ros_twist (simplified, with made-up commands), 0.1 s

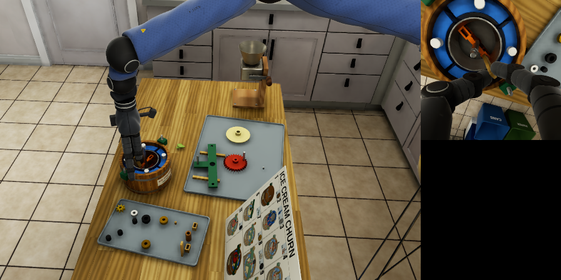R 975 -131 136, -2 9 -100, -46 88 9, 37, tips 0 -10 176, 15 9 177, -15 90 178. Base. Camera 581 627 947, 14 -73 -67, -98 -20 1

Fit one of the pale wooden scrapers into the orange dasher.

twist: {linear: {x: 0.002, y: 0.004, z: -0.012}, angular: {x: 0.00, y: 0.00, z: 0.00}}
gripper: {position: 0.022}
thumb: {thumb_x: 0.000, thumb_y: 0.000, thumb_z: 0.000}
index: {index_x: 0.000, index_y: 0.000, index_z: 0.000}
middle: {middle_x: 0.000, middle_y: 0.000, middle_z: 0.000}
cmd_vel: {linear: {x: 0.000, y: 0.000}, angular: {z: 0.00}}
